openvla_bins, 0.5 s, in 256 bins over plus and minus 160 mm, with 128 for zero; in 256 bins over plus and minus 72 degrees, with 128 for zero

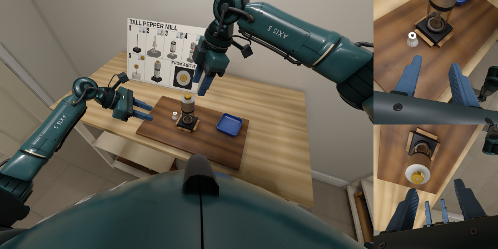R 38 -121 484, -26 61 75, 23 79 -56, 52. L -139 -44 583, 75 28 60, 20 77 -60, 40. Base. Head 4 52. Camera 562, 0 -61 -79

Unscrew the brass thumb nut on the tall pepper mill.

108 127 160 124 167 137 110 128 128 128 128 128 128 92 128 128 128 128 128
